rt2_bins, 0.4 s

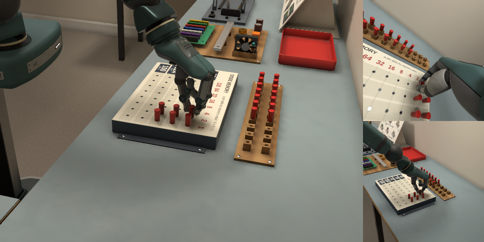R 563 -220 55, 0 0 -100, 91 -42 0, 0, tips 16 37 124, 16 56 125, 7 45 62. Camera 631 -936 447, -11 86 -51, 99 15 4

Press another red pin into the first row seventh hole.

0 128 128 126 128 128 128 255 126 119 132 126 136 133 128 128 128
